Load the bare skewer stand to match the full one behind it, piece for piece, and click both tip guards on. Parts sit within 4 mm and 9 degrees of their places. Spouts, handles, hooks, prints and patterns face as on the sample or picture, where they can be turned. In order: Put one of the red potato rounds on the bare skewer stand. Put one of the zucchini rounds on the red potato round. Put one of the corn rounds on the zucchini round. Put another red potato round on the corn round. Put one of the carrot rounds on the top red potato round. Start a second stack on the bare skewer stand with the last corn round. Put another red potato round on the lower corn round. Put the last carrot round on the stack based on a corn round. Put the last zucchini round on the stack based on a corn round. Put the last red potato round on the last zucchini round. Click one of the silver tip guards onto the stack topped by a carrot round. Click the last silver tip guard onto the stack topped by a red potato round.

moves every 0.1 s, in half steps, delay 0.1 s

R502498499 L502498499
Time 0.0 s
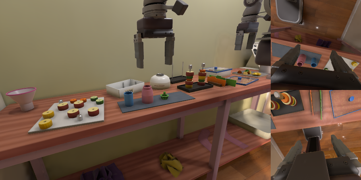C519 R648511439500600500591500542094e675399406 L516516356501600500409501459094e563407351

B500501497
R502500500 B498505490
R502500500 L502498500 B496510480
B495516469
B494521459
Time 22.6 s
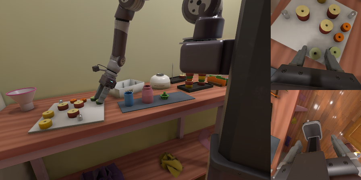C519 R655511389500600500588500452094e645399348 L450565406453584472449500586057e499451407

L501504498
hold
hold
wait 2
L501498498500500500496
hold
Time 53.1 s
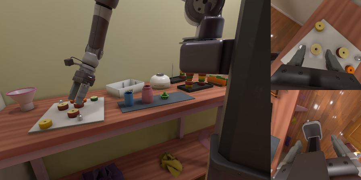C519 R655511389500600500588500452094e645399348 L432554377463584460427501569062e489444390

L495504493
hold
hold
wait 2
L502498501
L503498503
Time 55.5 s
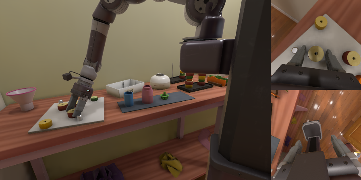C519 R655511389500600500588500452094e645399348 L430566375462584460427500568062e484457389

L502496501500500500490
L502496501500500500490
L503498500500500500490
hold
L501498498
hold
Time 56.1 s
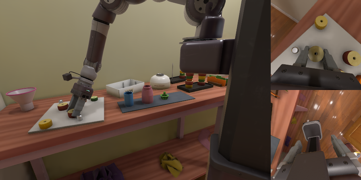C519 R655511389500600500588500452094e645399348 L430567375463584460427500568044e484457389

hold
hold
L503478500
L504454501
L515432510500504500500
L531418522500510500500
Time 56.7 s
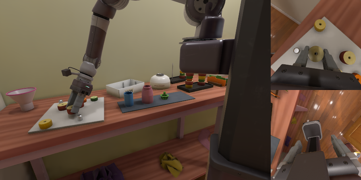C519 R655511389500600500588500452094e645399348 L430561375462584460427500569044e485453389

L548418536500516500500
L562426548498520499500
L571438555498524499500
L575448560500526497500
L579460564500526497500
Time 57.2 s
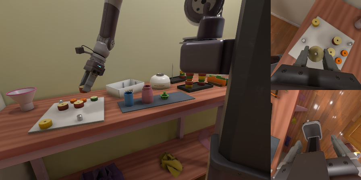C519 R655511389500600500588500452094e645399348 L442543385456583466439500579044e498433392

L582472567501528498500
Re500502500 L584482568500530500500e556468530
L587486568500530500500
L585488569501532498500
L587490571500532497500
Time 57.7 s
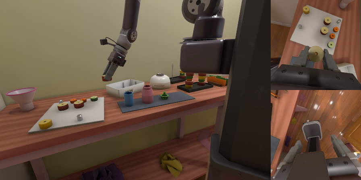C519 R655511389500600500588500452094e645399348 L463535403449583479461500592044e514422400

L587490571500534497500
L588490569501534498500
L588488569501534498500
L587488571501536498500
L587488571501536498500
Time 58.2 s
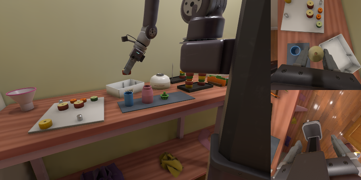C519 R656511389500600499588500452094e645399348 L488532423445584496493500600044e530418405

L587488571501536498500
L589488572500536500500
L590488570498536499500
L588488569500536497500
L587488571501536498500
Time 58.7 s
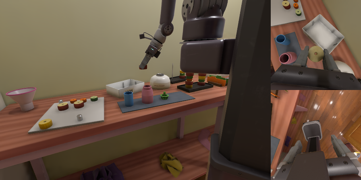C519 R656511389500600499588500452094e645399348 L508529440446583511522501598044e545415410

L587488571501536498500
L588488569501536498500
L590486570501536498500
L590486570501536498500
L590488570500536500500
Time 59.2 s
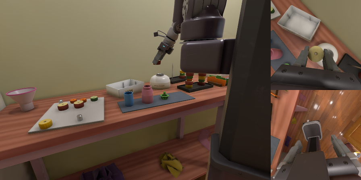C519 R656511389500600499588500452094e645399348 L533526460454584529554500584044e557414413

L588488569500534500500
L590490567501532498500
L591492569501532498500
L591494569501532498500
L590496570501532498500
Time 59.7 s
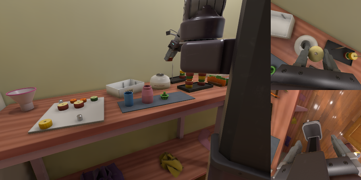C519 R656511389500600500588500452094e645399348 L557524478464584541576501565044e567416418

L588500569501530498500
L590502567501530498500
L590504567501528498500
L590504567501526498500
L586506565500522500500
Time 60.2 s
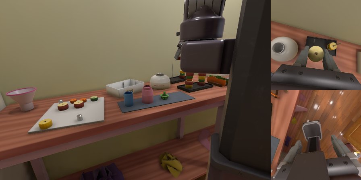C519 R656511389500600500588500452094e645399348 L577525495475584548589500545044e576422425

L582504561502518501500
L566504549503512500500
L548502533
L525500517
hold
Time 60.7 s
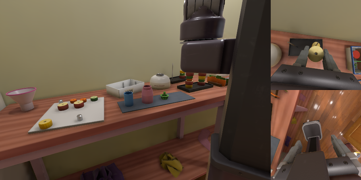C519 R656511389500600500588500452094e645399348 L597527509482584551594501533044e584432431

hold
hold
L500498497
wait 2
L498496496
hold
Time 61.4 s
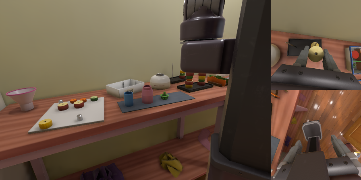C519 R656511389500600499588500452094e645399348 L597527510482584552594500533044e585433432

hold
hold
L495500516
L488502534
L484504541
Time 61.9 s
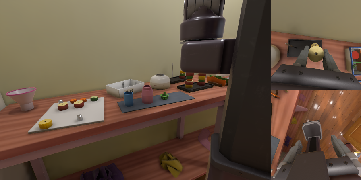C519 R656511389500600500588500452094e645399348 L596527512482584551594500533044e584433432

L484504541
L491510526
L497514510
L500518500
L500520497
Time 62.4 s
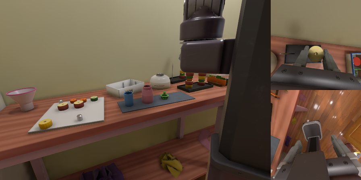C519 R656511389500600499588500452094e645399348 L594531520482584552594500533044e583440437

L500526497
L500536497
L500554497
L498572499
L498578499
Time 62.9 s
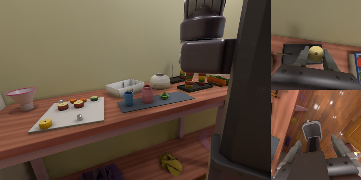C519 R656511389500600500588500452094e645399348 L594538519482583553594500533044e584445439

L500574497
L500560497
L498546499
L498520499
L500502497
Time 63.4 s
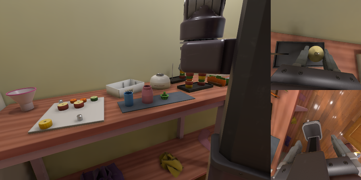C519 R656511389500600500588500452094e645399348 L594550519481583552594500533044e585456441

L500500497
hold
hold
L500500497498500499513
hold
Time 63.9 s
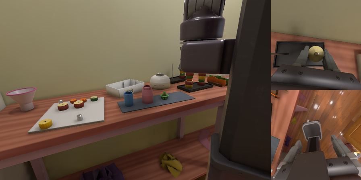C519 R656511389500600500588500452094e645399348 L594550519482583552594500533044e584455441

hold
hold
L499492494
L502478491
L505458484
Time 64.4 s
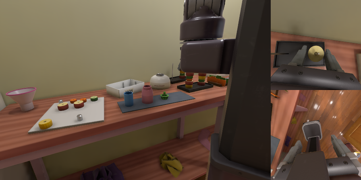C519 R656511389500600499588500452094e645399348 L594549519482584551594500533057e584454441

L507434475
L509414466
L509402461500498500500
L501402457500494500500
L471424450499488502500
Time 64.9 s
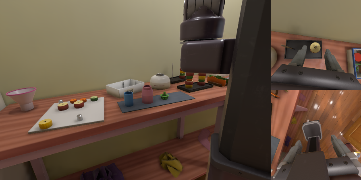C519 R656511389500600499588500452094e645399348 L596530512482584552594499534057e584438435

L437452444499482502500
L414482444499478502500
L404500448500478500500
L398510448500476500500
L398510448497476500500
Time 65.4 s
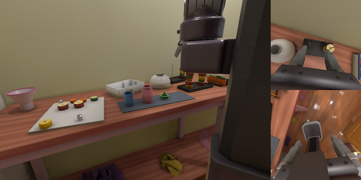C519 R656511389500600499588500452094e645399348 L577522499474583548587499548057e577423426

L399510447499476502500
L399510447499474502500
L399510447500474500500
L399510447500472500500
L400510445499472502500
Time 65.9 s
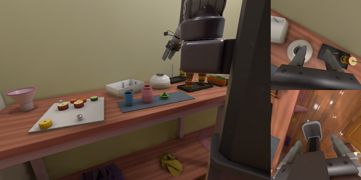C519 R656511389500600499588500452094e645399348 L554524487465584542576499565057e566419423

Re500502500 L400510445499472502500e457494499
L399510447499472502500
L401510448502472501500
L400510445502472501500
L399510444499470502500
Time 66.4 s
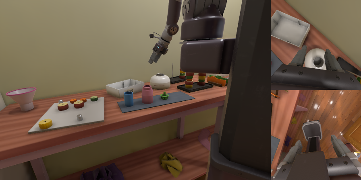C519 R656511389500600499588500452094e645399348 L525528473455584531556499583057e554418421

L400508445499470502500
L400510445499470502500
L403510445499472502500
L403508445500472500500
L400508445502470501500
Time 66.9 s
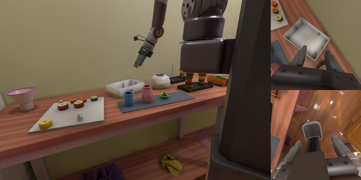C519 R656511389500600499588500452094e645399348 L499531459449584518533500594057e540419419

L400508445500470503500
L402508443499472502500
L402508446499472502500
L402508446499472502500
L403508445500472503500
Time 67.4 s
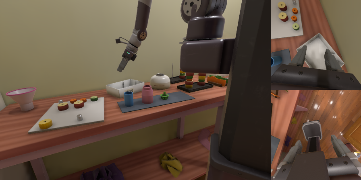C519 R655511389500600500588500452094e645399348 L473534446446584504508500600057e525423416

L403508445500474503500
L403508445499474502500
L403508445500474500500
L403510448502474501500
L403516448500476503500
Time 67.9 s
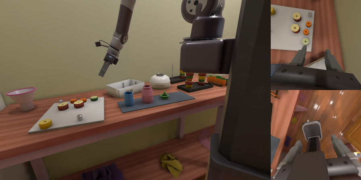C519 R655511389500600500588500452094e645399348 L448537432447584492484500599057e509429412

L406524447499478502500
L409536450499478502500
L414544454500478503500
L422552457500480503500
L429554461502484501500
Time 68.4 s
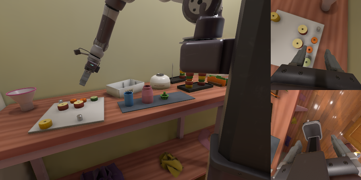C519 R655511389500600500588500452094e645399348 L424546420450584481464500593057e494442408

L446548469
L462534480499498502500
L480516489
hold
hold
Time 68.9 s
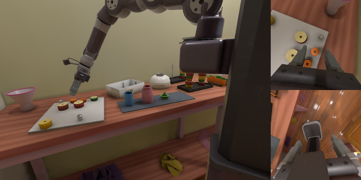C519 R655511389500600500588500452094e645399348 L413556414451584477459501591057e486457404

L503498500502500501500
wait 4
L503498500
hold
L503498500
hold
hold
L498510496500500500492
